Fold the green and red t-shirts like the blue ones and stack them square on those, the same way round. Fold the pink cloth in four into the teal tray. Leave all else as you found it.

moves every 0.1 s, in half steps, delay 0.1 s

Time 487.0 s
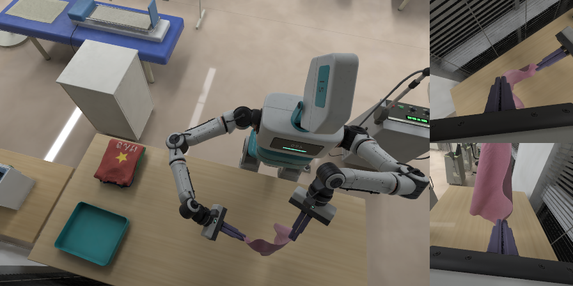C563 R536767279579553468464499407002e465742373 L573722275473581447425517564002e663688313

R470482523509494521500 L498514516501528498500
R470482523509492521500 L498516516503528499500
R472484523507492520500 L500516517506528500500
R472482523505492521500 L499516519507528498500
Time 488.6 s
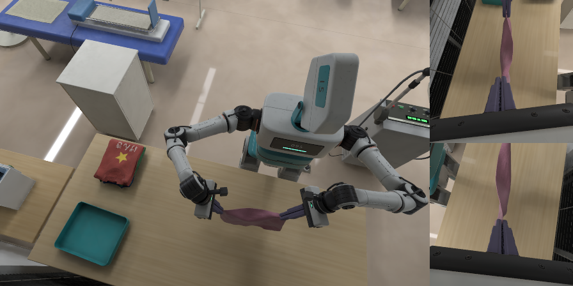C563 R512747303533594494486498401002e466722368 L571740296452588496498503600002e673708305

R482480525505494519500e503468503 L496524526507522498500
R488484519504496512500e502476505 L497516518504516500500
R494492510502498505500 L498508510
hold
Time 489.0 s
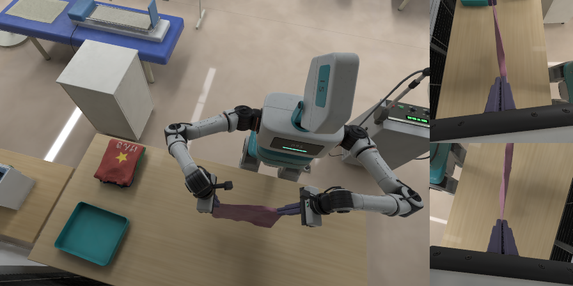C563 R509744307524597498490500401002e467717368 L570744301453588505510500600002e672712304

hold
hold
hold
hold
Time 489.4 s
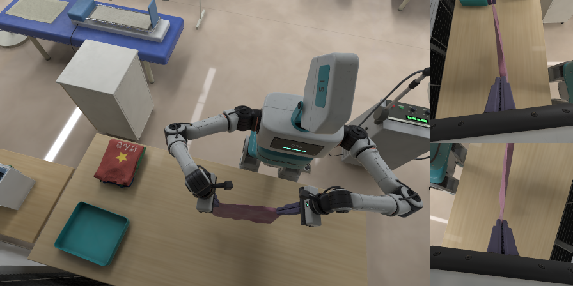C563 R509744307524597498490500401002e467717368 L570744301453588505510500600002e672711304

hold
hold
hold
hold
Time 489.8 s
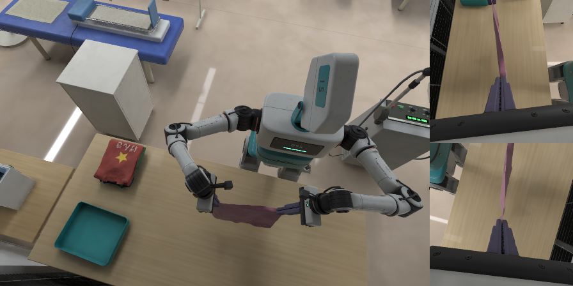C563 R509744307524597498490500401002e467717368 L570744301453588505510500600002e672711304

hold
hold
hold
hold
